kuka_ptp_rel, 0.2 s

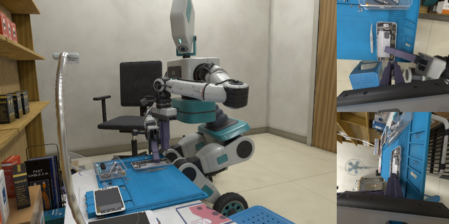R joints 34 -4 -76 82 -141 25 -97, 356 325 18, 18 92 -35, -7 -34 -94, 0. L joints 39 74 -41 135 81 -97 -113, 310 304 66, 0 -1 -100, 21 -98 0, 9. Torso joints 20. Camera 631 1286 373, -32 -93 -16, -94 33 -3

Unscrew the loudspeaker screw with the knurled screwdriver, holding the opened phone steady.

L: PTP_REL {A1 0.03, A2 0.20, A3 0.12, A4 -0.02, A5 0.20, A6 0.03, A7 -0.15}
L: GRIP(0.4)
